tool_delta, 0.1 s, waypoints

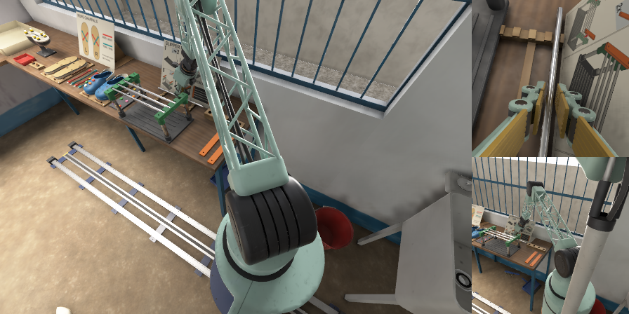R -362 798 1069, -44 86 26, 51 0 86, 18. Base. Camera 843, 0 81 58, 100 0 0

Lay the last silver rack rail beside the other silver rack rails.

R499499501500500500500 B500500500
